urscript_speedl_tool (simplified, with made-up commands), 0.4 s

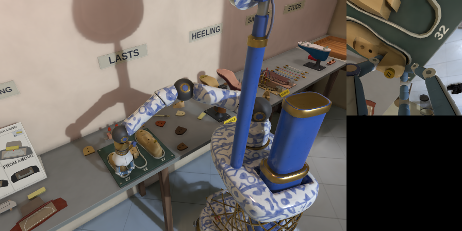R -279 877 745, -13 99 5, 54 11 -83, 31, tips 0 -55 144, 8 5 145, -5 3 144. Base. Camera 922, -3 59 80, 100 5 0

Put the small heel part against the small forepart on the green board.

speedl(in_tool([0.000, 0.000, 0.000, 0.00, 0.00, 0.01]), a=5)
rq_move(163)
set_thumb([0.000, 0.013, 0.000])
set_index([0.000, 0.000, 0.000])
set_middle([-0.009, 0.004, 0.003])
set_base([0.000, 0.000, 0.002])
